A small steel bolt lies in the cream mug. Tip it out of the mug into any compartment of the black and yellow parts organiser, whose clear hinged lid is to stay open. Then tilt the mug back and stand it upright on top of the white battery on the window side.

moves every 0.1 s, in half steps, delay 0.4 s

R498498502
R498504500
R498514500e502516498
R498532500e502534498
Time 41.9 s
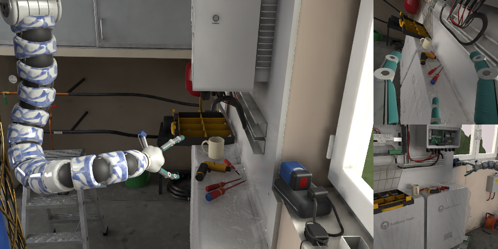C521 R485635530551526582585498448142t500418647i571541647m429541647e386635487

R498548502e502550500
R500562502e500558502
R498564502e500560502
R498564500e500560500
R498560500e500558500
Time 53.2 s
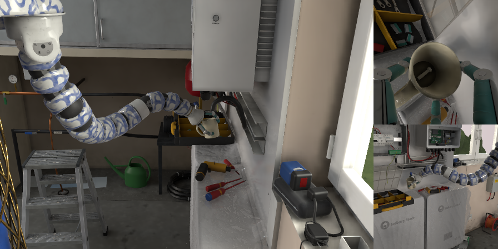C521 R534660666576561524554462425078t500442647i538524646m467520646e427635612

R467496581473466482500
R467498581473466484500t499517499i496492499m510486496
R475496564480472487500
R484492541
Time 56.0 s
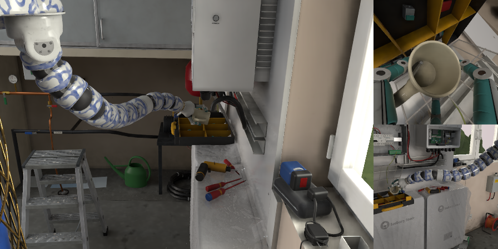C521 R523662720572544554515415550079t500440646i540522647m469518646e434629627

R507496509478476473500
R503494508483480476500
R501498506485482480500
R501502504485484482500
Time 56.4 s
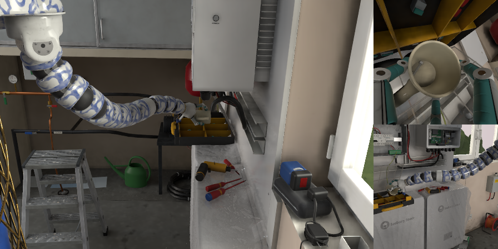C521 R524663723570540560488424564079t500440646i540521647m469518646e438629625

R501502504488486484500
R500500502488488484500
R500500502490488485500
R500498502490488485500
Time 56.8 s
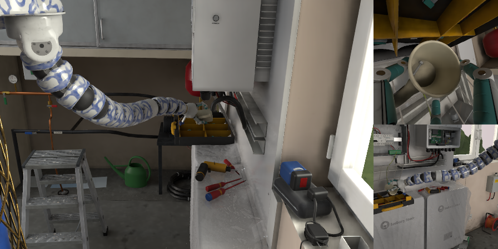C521 R525663724568537563474432568079t500440646i540521647m469518646e441629624

R500498502490488485500
R498500502490490485500
R498500502490490485500
R496502503490490483500
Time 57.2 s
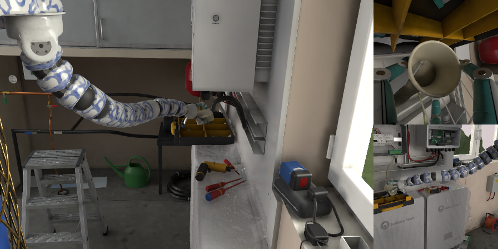C521 R526664725567536565463439571079t500440646i541521647m469519646e442629623

R496502501490488483500
R496502501490488483500
R496500501490488485500
R496500501490490485500
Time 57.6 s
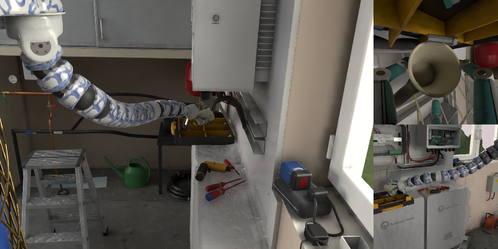C521 R526664726566534567454447571079t500440646i541521647m469519646e444629622

R498502500490490485500
R496502501490490483500
R496500501490490483500
R494498501490490483500
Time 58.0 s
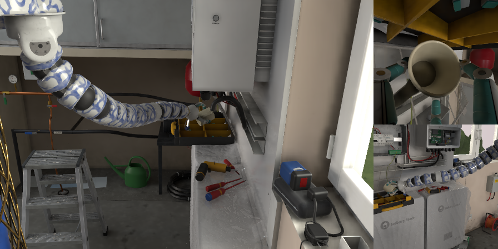C521 R526665726564532570444456571079t500440646i541521647m469519646e445630621

R494496501490490483500
R494496501492488483500
R494496501492488483500
R494498499492490483500
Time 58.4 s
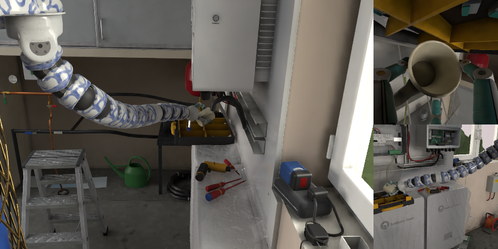C521 R526665726563530571438465570079t500440646i541521647m469519646e446630621

R494498499490490483500
R496498499490490483500
R496498499492490483500
R496498499492490483500
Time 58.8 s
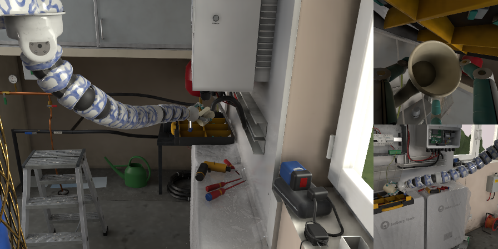C521 R526665726561528574431474567079t500440646i541521647m469519646e447631620

R494498499492490483500
R492496499492490483500
R492496499492490483500
R492498499492492483500
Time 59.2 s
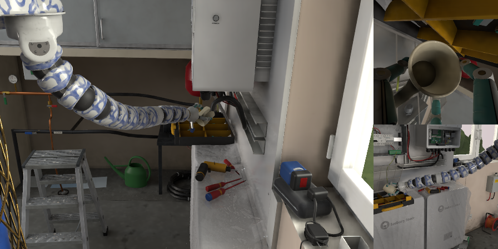C521 R525666726559527576424486564079t500440646i541521647m469519646e447632618

R494498499494494487500
hold
hold
hold
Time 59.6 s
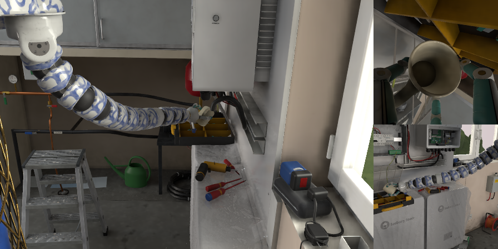C521 R524666726558525578421495561079t500440646i541522647m469519646e448633617

hold
hold
R498494498
hold
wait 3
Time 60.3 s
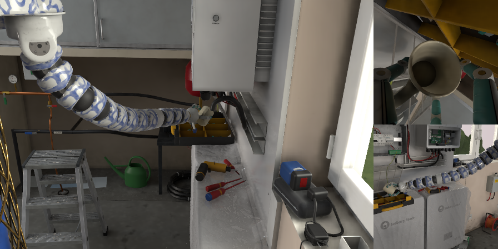C521 R524666726557524578419499559079t500440646i541522647m469519646e447634617

R490490483506510511500
R485484466511520521500
R481478448519530534500
R479472438526536539500
R482476430528540540500
